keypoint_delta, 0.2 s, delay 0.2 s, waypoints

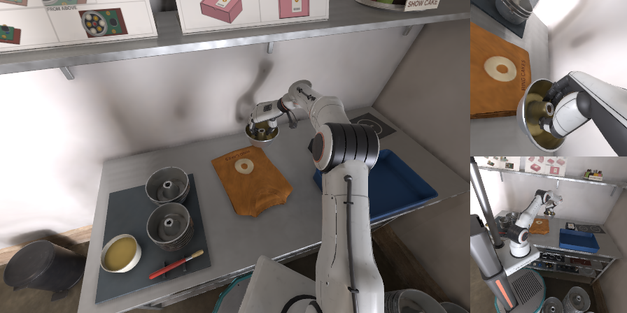R 134 667 721, 6 97 24, -98 2 18, 32, tips 22 38 176, 34 95 178, 9 87 176, -14 60 80, -31 59 73. Base. Head 26 50. Camera 1645, 0 77 64, 100 0 0

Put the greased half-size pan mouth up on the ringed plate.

R609499550508494496544495512t503526493i497480494m499492497r500500500l501500501 B500500500 E498499
